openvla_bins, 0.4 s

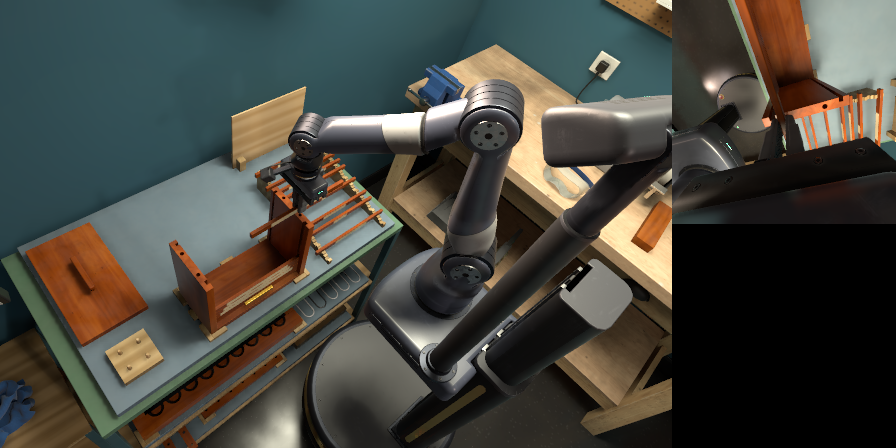R -86 -44 1062, -15 57 80, -66 -67 35, 8. Base. Camera 1146, 17 -58 -79

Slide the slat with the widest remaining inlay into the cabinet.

84 172 93 129 129 128 0 128 128 128
